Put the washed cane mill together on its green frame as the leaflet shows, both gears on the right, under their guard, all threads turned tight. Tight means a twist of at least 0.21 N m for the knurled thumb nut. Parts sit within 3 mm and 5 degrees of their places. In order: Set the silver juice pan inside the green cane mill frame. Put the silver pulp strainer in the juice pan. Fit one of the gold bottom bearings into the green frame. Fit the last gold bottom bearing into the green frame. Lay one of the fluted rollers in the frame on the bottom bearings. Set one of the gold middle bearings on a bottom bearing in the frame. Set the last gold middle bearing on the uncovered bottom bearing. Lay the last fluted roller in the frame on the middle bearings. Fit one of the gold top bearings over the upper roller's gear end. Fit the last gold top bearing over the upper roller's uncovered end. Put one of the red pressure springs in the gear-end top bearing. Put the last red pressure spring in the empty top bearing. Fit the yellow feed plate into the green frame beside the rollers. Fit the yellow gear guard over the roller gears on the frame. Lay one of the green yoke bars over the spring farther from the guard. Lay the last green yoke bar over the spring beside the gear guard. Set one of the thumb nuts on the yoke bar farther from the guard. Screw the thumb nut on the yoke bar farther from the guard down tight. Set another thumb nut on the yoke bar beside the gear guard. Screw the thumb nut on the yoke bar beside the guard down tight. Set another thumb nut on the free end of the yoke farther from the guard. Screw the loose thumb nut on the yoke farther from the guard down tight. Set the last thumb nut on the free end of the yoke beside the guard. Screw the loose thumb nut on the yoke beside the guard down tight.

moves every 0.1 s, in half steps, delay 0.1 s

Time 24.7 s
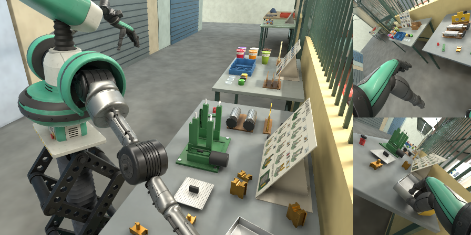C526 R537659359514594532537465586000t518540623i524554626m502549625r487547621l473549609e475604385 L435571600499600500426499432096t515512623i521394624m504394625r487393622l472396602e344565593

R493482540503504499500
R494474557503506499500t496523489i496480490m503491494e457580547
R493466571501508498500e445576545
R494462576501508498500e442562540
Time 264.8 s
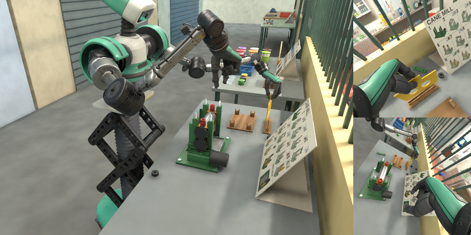C526 R535572460499600500566501575021t515522625i515571625m507544574r490540566l479539560e459577439 L621629574493596474416509554000t516462625i522447626m504448624r487452622l473450609e527606623

L474466483
L488482492
L497492497
L498496499
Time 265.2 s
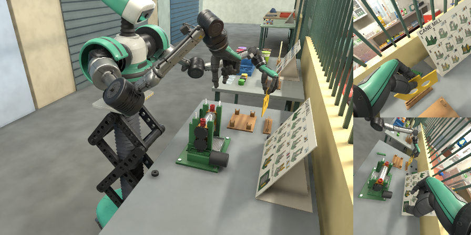C526 R535572460499600500566501575021t515522625i515571625m507544574r490540566l479539560e459577439 L615621570493597476418508557000t516462625i522447626m504448624r487452622l473450609e526606624

hold
hold
hold
B500498502
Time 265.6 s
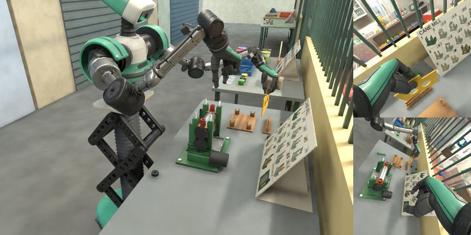C526 R535572460499600500566501575021t515522625i515571625m507544574r490540566l479539560e459577439 L615621570492597476418508557000t516462625i522447626m504448624r487452622l473450609e526606624

B498493507
B495486515
B492479523
Lt500483494m500501500r501504498 B491471530
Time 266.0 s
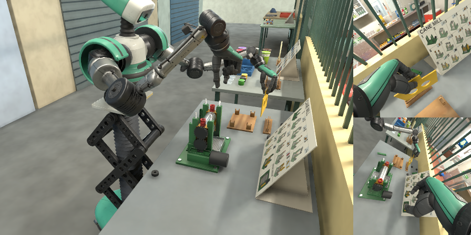C526 R536572460499600500564501577021t515522625i515571625m507544574r490540566l479539560e459577437 L613621572492597475417508555000t516462625i522447626m504448624r487452622l473450609e523606624

L495494496 B489465537
B487460543
B486456547
B485452551
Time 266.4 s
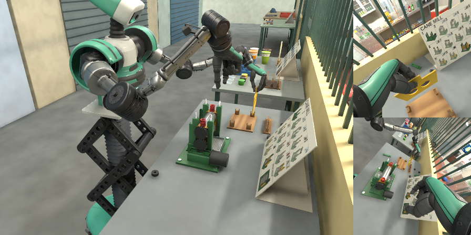C526 R536572459499600500554501584021t515522625i515571625m507544574r490540566l479539560e464577425 L599621579496597475411508544000t516462625i522447626m504448624r487452622l473450609e501606619

B484449553
B484448554
B485449554
B485451553
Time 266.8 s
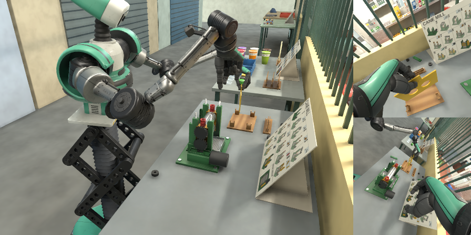C526 R536572457499600500540501592021t515522625i515571625m507544574r490540566l479539560e471577412 L580620586500597474405508530000t516462625i522447626m504448624r487452622l473450609e476606609

B485453549
B486457545
B488462540
Lt499483493i497513494 B490468534
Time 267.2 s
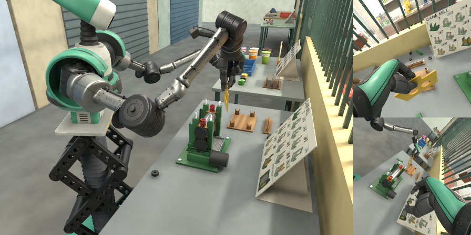C526 R538572455499600500527500596021t515522625i515571625m507544574r490540566l479539560e479577402 L562621589504597475402508516000t516462625i522447626m504448624r487452622l473450609e457606598

B492475527
B494482520
Li500512495r501504498 B496490511
hold
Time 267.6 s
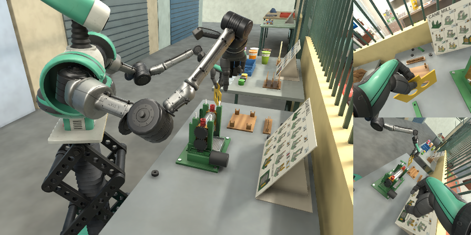C526 R539572454499600500520500598021t515522625i515571625m507544574r490540566l479539560e483577398 L553621590506597475401508508000t514462624i519447626m504448624r487452622l473450609e449606593

hold
hold
hold
hold
